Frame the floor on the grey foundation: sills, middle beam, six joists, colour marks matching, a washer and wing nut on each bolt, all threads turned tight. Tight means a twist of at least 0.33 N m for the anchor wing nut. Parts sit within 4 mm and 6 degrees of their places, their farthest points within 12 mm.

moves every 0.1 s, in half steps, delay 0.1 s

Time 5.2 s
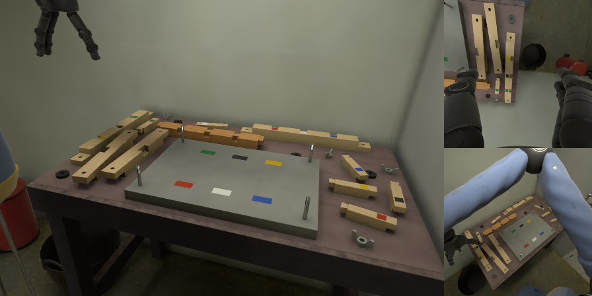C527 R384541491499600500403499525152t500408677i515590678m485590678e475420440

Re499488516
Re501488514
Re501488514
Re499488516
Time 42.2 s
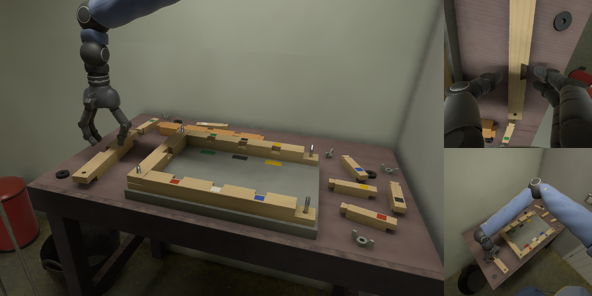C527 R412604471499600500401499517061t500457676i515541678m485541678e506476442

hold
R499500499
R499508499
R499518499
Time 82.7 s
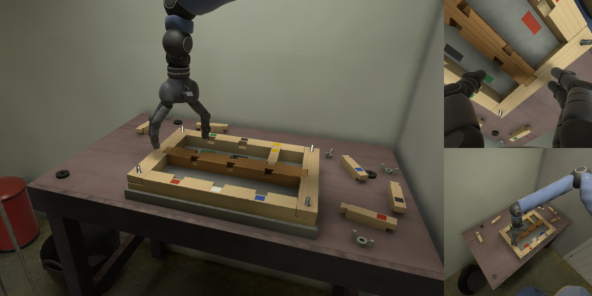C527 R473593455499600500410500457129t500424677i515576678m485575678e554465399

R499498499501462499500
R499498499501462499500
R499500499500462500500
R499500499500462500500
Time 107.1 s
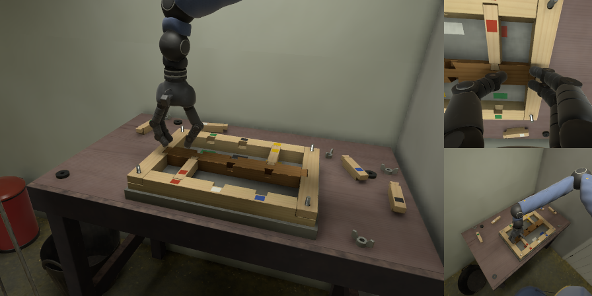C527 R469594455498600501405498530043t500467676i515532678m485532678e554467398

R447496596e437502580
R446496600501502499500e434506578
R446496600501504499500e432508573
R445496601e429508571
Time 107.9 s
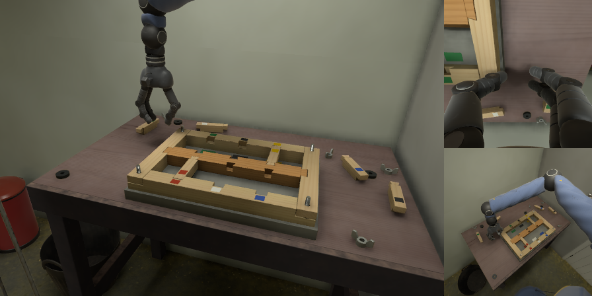C527 R448594497499600500406499533043t500467676i515532678m485532678e526468430

R447500595501502499500
R450502593503502500500
R452508587503504500500e413512550
R457514582
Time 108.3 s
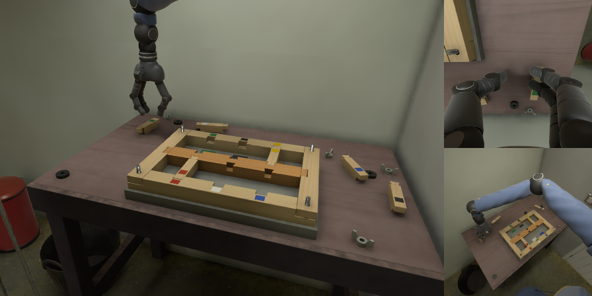C527 R438595518499600500406499535043t500467676i515532678m485532678e508470442

R461522575501502499500
R464532565
R472538548
R480540531
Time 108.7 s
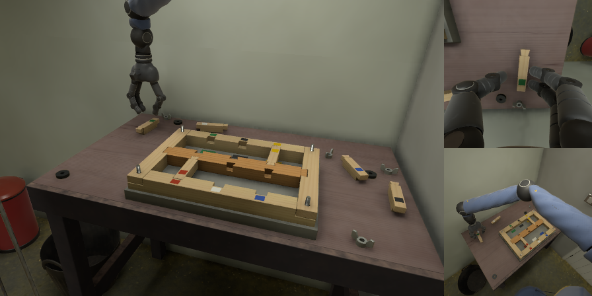C527 R430600533500600499407500536043t500467676i515532678m485532678e490473451

R491534513503502500500
R497524503
hold
hold
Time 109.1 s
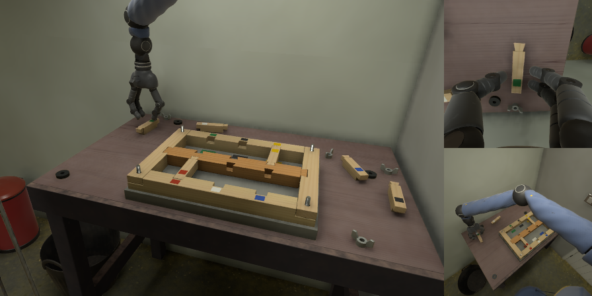C527 R428607536499600500407500537043t500467676i515532678m485532678e483478452

hold
R497506497
R499514499
R499524499
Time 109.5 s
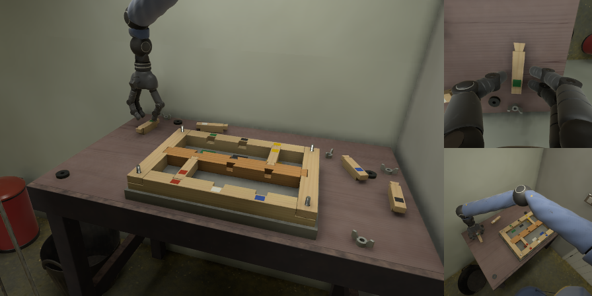C527 R428608536500600500407500537043t500467676i515532678m485532678e483479452

R499530499
R498534496
R500532497t500503500i500496500m500496500
R497522497t500511500i500489500m500488500
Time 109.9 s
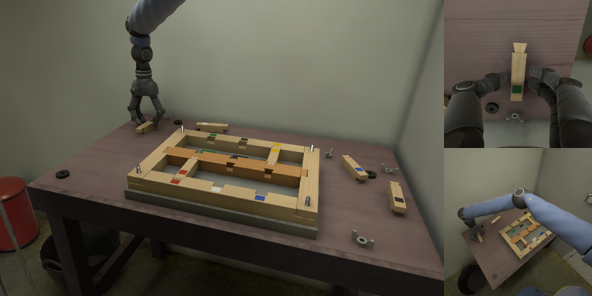C527 R429615536500600500407500537043t500467676i515532678m485532678e481483452

R497512497i500489500
R499504499t500511500i500488500m500488500
R499500499t500502499i500498499m500498499
Rt500512495i500491496m500491496
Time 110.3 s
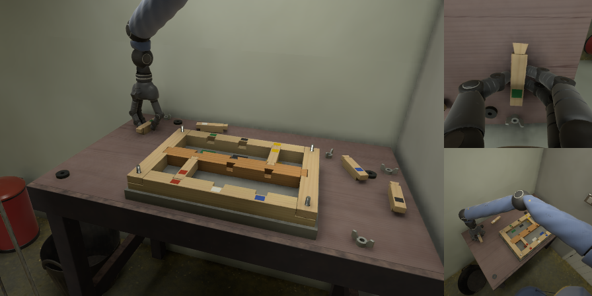C527 R429618536500600500407500537023t500476677i515522679m485522679e480486452

Rt500523490i500483493m500483493
Rt500527487i500479491m500479491
Rt500526488i500480492
R497490497t500527488i500478492m500478492
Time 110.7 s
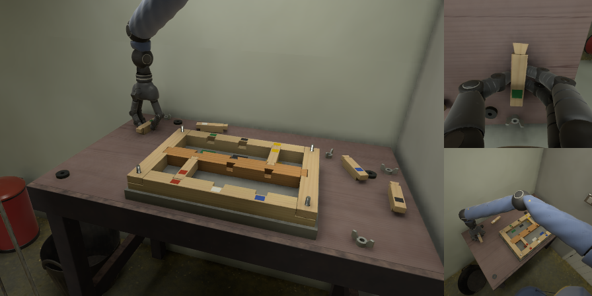C527 R429618536500600500407500537021t500478675i515521677m485521677e480486452

R497480497t500526488e495488506
R500462497
R503440494
R512420484500498500500
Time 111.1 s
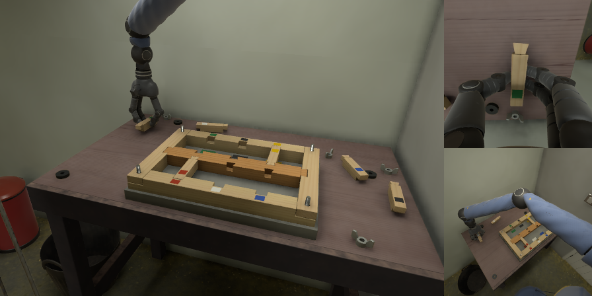C527 R429613536500600500407500537020t500478675i515521677m485521678e482483452

R523408472
R538414456
R551426441499498499500e579454470
R562444430499496499500e585460461
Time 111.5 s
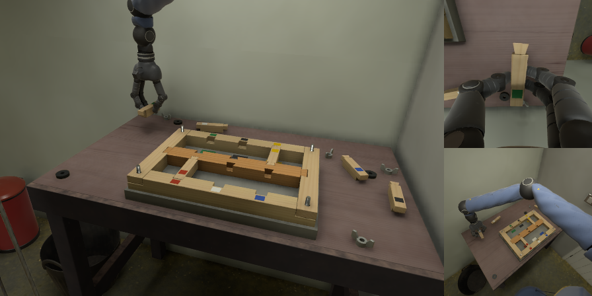C527 R435596529500600501407499536020t500478675i515521677m485521678e494472449

R568462424e587472453
R570476421497498500500e588482446
R572492417497496500500e586496446
R573494418e584496442
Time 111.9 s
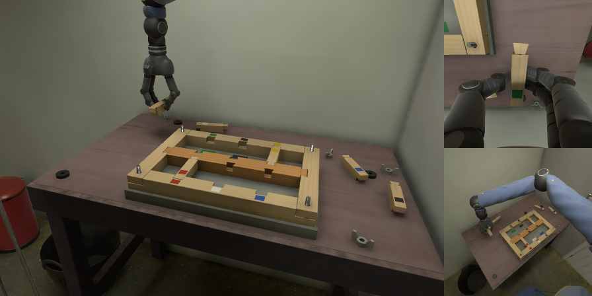C527 R449589514500600501406500534020t500478675i515521677m485521678e514465439

R573496418497496500500e581496436
R573494418e575492436
R570498418499496499500e572498433
R569500419e571500429
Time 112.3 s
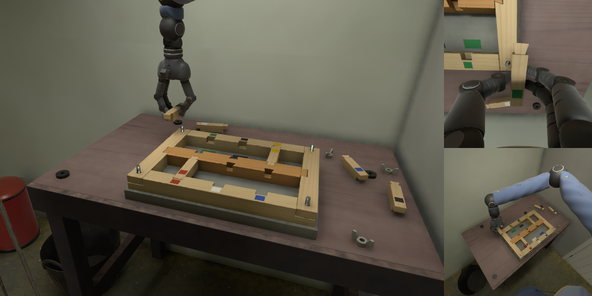C527 R465589497500600501405500532020t500478675i515521677m485521678e531463425

R565498427499498501500e564498431
R561502434499498501500e554496438
R556510437
R547510443499498499500
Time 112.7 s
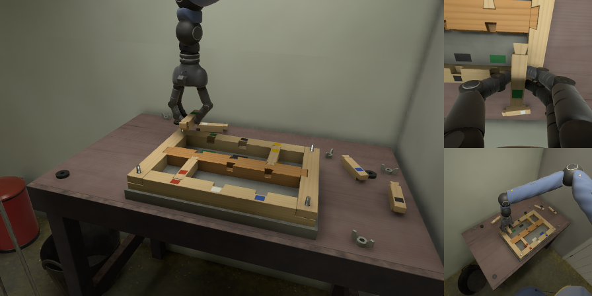C527 R479590482500600501405499530020t500478675i515521677m485521678e545462411

R545510449499496499500
R537516458
R528522464
R517522475
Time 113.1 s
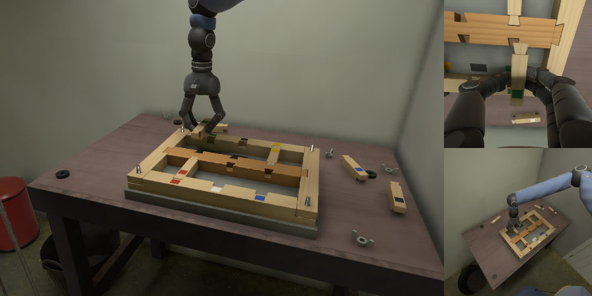C527 R488593472500600500404500528020t500478675i515521677m485521678e553463400

R509520487
R501510496
R497504497
hold
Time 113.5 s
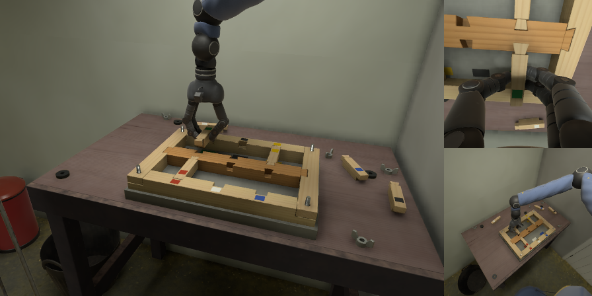C527 R490597470500600500404500528020t500478675i515521677m485521678e555466397

hold
R499496499
R499498499
R499502501500500503500
R497510500500500506500
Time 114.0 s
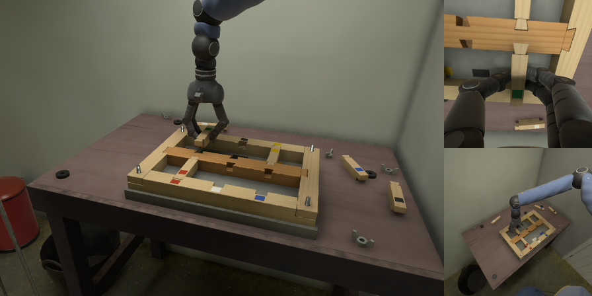C527 R490598470500600500404500528020t500478675i515521677m485521678e555466397

R499516499500500506500
R499518499e500510497
R497516500e496506504
R497514500
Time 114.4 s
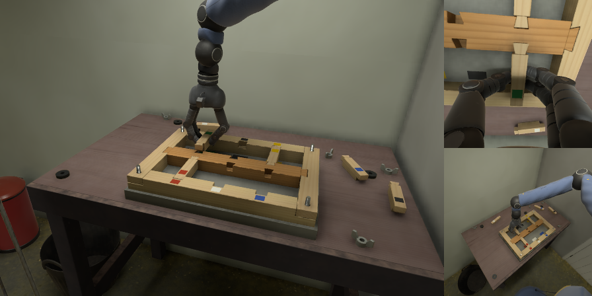C527 R490601470497600500404497528020t500478675i515521677m485521678e555468396

R497516497
R497512497
R497516497
R497516497
